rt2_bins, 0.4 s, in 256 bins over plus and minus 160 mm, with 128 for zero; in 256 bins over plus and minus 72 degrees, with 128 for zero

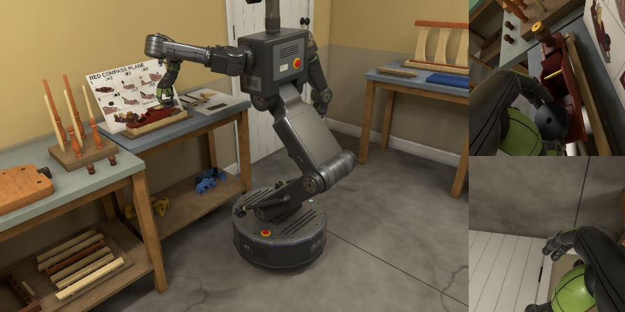R 181 -362 434, 81 -59 4, 15 13 -98, 70, tips 15 5 124, 24 89 125, 6 90 126, -10 40 66, -22 39 60. L 448 311 873, -2 -2 -100, 22 -97 2, 47, tips 15 -16 125, 24 -78 125, 6 -78 125, -10 -42 56, -22 -42 51. Base. Camera -1033 1173 1443, 67 -57 -48, -68 -73 -7

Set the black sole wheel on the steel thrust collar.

0 128 128 128 128 128 128 70 128 128 128 128 128 128 128 128 128 128 128 128 128 128 128 128 128 123 128 128 128 170 127 128 128 128 128 128 128 128 128 128 127 127 128 128 128 128 128 128
